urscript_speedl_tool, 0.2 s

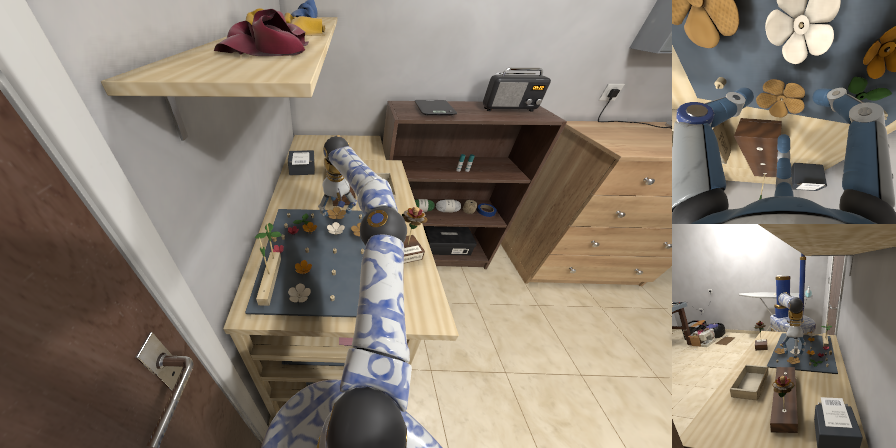R -1 586 789, -1 97 23, -94 -8 32, 75, tips 0 -46 147, 39 23 147, -39 23 147. Base. Camera 1504, 0 65 76, 100 0 0

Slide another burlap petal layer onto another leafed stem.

speedl(in_tool([-0.007, 0.007, 0.059, -0.03, 0.06, 0.01]), a=5)
rq_move(119)
set_thumb([0.000, 0.000, 0.000])
set_index([0.000, 0.000, 0.000])
set_middle([0.000, 0.000, 0.000])
set_base([0.000, 0.000, 0.00])
